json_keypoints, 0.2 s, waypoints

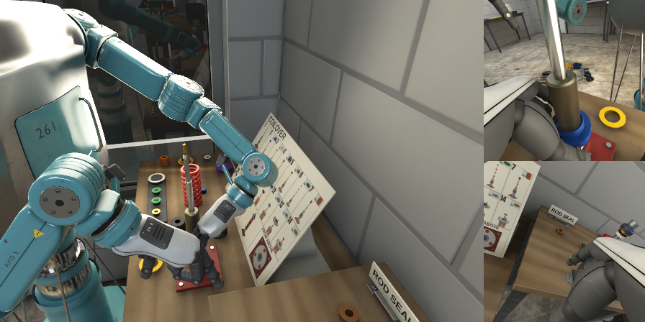R 439 -220 920, 0 14 -99, 100 -4 0, 72, tips 15 -12 123, 16 105 124, 6 44 74. L 403 -19 800, -50 15 -85, 29 96 0, 45, tips 16 -6 125, 14 -89 125, 7 -43 68. Base. Camera 573 -535 1329, -10 85 -51, 99 12 0
{"right": {"points": [438.7, -236.8, 1039.0, 393.2, -218.3, 920.2, 485.1, -222.3, 920.0], "thumb": [15.1, -12.3, 123.0], "index": [15.6, 105.5, 123.8], "middle": [6.1, 44.0, 74.0]}, "left": {"points": [463.8, -37.3, 901.9, 412.5, 12.0, 800.0, 393.9, -50.1, 799.9], "thumb": [15.6, -6.2, 124.7], "index": [14.2, -88.6, 125.2], "middle": [6.5, -43.5, 67.6]}, "base": [0.0, 0.0, 0.000]}

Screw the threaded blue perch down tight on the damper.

{"right": {"points": [438.7, -236.7, 1039.0, 393.4, -218.3, 920.2, 484.9, -222.3, 920.0], "thumb": [15.0, -12.0, 123.1], "index": [15.8, 105.6, 124.2], "middle": [6.1, 44.0, 73.8]}, "left": {"points": [463.9, -36.9, 902.0, 412.2, 11.9, 800.0, 394.2, -50.2, 799.9], "thumb": [15.2, -5.3, 124.6], "index": [15.2, -87.6, 125.2], "middle": [6.5, -43.5, 73.6]}, "base": [-0.1, 0.0, 0.000]}
